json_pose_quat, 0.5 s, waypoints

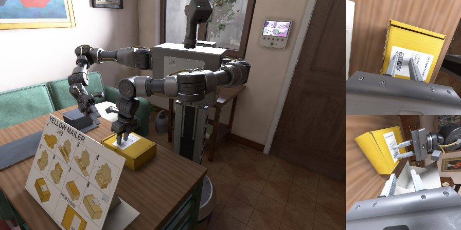R 444 -300 154, 36 85 -37, 15 35 93, 40. L 457 -158 82, -5 -25 -97, -98 20 0, 30. Base. Camera 1102 347 629, -83 -33 -46, -39 92 4
{"right": {"position": [0.444, -0.300, 0.154], "rotation": [0.113, 0.166, 0.812, 0.548], "gripper": 0.040}, "left": {"position": [0.457, -0.158, 0.082], "rotation": [0.102, 0.625, -0.769, 0.082], "gripper": 0.030}, "base": [0.000, 0.000, 0.000]}

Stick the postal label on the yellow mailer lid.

{"right": {"position": [0.445, -0.299, 0.154], "rotation": [0.113, 0.166, 0.813, 0.547]}, "left": {"position": [0.465, -0.105, 0.130], "rotation": [0.122, 0.624, -0.766, 0.094], "gripper": 0.070}}
